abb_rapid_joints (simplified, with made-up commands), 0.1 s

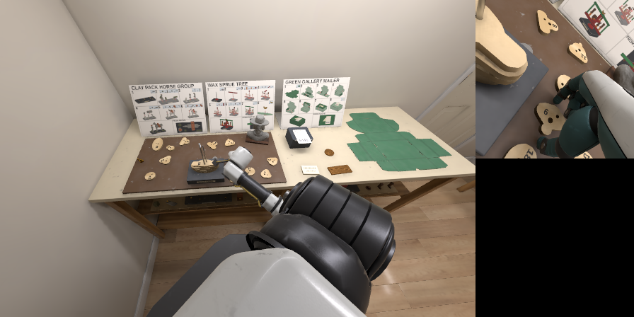R joints -5 23 104 -1 -69 41, 414 -397 27, 0 0 -100, 84 -54 0, 35, tips 15 13 125, 15 82 125, 7 44 74, -10 40 66, -21 39 60. Torso joints 446. Base. Head -45 50. Camera 45 -59 694, 45 -45 -77, -71 -71 0
MoveAbsJ [-5.2,23.2,104.4,-0.6,-69.2,41.2], v10, fine, tool0;
g_MoveTo 35.1;
Set_thumb [14.6,12.5,124.6];
Set_index [14.9,81.6,125.5];
Set_middle [6.6,43.5,74.0];
Set_ring [-9.9,40.4,66.1];
Set_little [-21.4,38.9,59.5];
Set_torso [446.1];
Set_base [0.0,0.0,0.0];
Set_head [-45.1,49.9];

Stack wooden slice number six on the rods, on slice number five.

MoveAbsJ [-5.2,23.2,104.4,-0.6,-69.3,41.2], v10, fine, tool0;
g_MoveTo 28.3;
Set_thumb [14.6,17.2,124.6];
Set_index [14.9,76.8,125.5];
Set_middle [6.6,43.7,73.6];
Set_ring [-9.9,40.5,65.5];
Set_little [-21.2,38.9,59.6];
Set_base [0.1,0.1,0.0];
Set_head [-45.0,49.9];
